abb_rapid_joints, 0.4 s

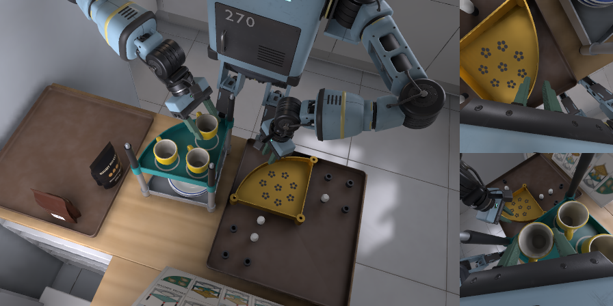R joints 111 34 -105 110 97 -42 3, 437 -6 1111, 19 59 -79, 95 -30 0, 60. L joints 96 44 -111 122 72 -67 40, 362 168 941, 11 -7 -99, -66 -75 -2, 26. Torso joints 520. Base. Camera 912 201 1931, -46 -13 -88, -37 93 5
T_ROB_R: MoveAbsJ [111.0,33.6,-104.9,110.3,97.0,-41.6,2.7], vmax, fine, tool0;
T_ROB_R: g_MoveTo 60.3;
T_ROB_L: MoveAbsJ [96.0,44.2,-111.0,122.1,72.1,-67.1,40.3], vmax, fine, tool0;
T_ROB_L: g_MoveTo 25.6;
Set_torso [520.1];
Set_base [0.0,0.0,0.0];

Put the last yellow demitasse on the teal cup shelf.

T_ROB_R: MoveAbsJ [109.3,32.7,-107.8,110.3,93.6,-38.5,3.7], vmax, fine, tool0;
T_ROB_R: g_MoveTo 50.3;
T_ROB_L: MoveAbsJ [96.1,44.2,-110.9,122.2,72.1,-67.1,40.3], vmax, fine, tool0;
Set_base [-0.1,-0.2,0.0];
